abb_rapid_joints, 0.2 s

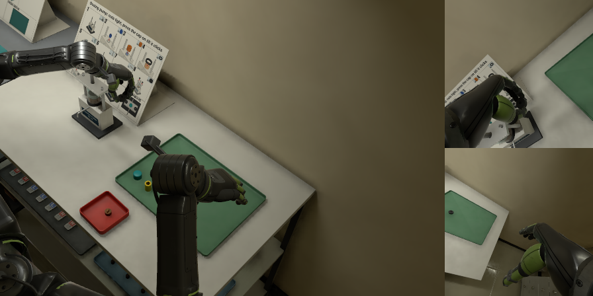R joints 102 64 -50 107 -95 110 -141, 418 -325 1227, 0 0 -100, 100 0 0, 96, tips 15 -12 123, 21 106 124, 4 106 125, -13 107 122, -28 104 102. L joints 76 52 -64 97 57 -79 44, 577 272 1005, 0 0 -100, -100 -6 0, 19, tips 15 -30 124, 24 -64 125, 6 -64 125, -10 -42 56, -22 -42 51. Torso joints 405. Base. Camera 9 -709 2017, 50 46 -74, 75 -65 11
T_ROB_R: MoveAbsJ [102.3,63.7,-49.9,107.1,-95.4,109.8,-141.2], vmax, fine, tool0;
T_ROB_R: g_MoveTo 96.0;
T_ROB_R: Set_thumb [15.0,-12.0,123.1];
T_ROB_R: Set_index [21.1,105.6,124.2];
T_ROB_R: Set_middle [4.0,106.3,125.3];
T_ROB_R: Set_ring [-12.5,106.7,121.6];
T_ROB_R: Set_little [-28.1,104.4,102.2];
T_ROB_L: MoveAbsJ [76.3,51.6,-63.9,96.9,57.1,-79.3,44.4], vmax, fine, tool0;
T_ROB_L: g_MoveTo 18.7;
T_ROB_L: Set_thumb [15.3,-30.3,124.3];
T_ROB_L: Set_index [23.7,-63.6,125.1];
T_ROB_L: Set_middle [5.7,-64.4,124.9];
T_ROB_L: Set_ring [-10.3,-42.1,55.8];
T_ROB_L: Set_little [-22.0,-42.0,50.7];
Set_torso [404.7];
Set_base [0.0,0.0,0.0];

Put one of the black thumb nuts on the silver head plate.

T_ROB_R: MoveAbsJ [102.2,63.8,-50.0,107.3,-95.4,109.7,-141.2], vmax, fine, tool0;
T_ROB_L: MoveAbsJ [78.7,56.3,-62.2,96.4,60.4,-81.1,41.9], vmax, fine, tool0;
T_ROB_L: g_MoveTo 4.2;
T_ROB_L: Set_thumb [16.4,-43.0,119.9];
T_ROB_L: Set_index [22.7,-56.8,123.2];
T_ROB_L: Set_middle [6.2,-58.4,122.9];
T_ROB_L: Set_ring [-10.6,-42.3,55.7];
T_ROB_L: Set_little [-21.3,-41.1,51.3];
Set_torso [405.5];
Set_base [0.2,0.0,0.0];
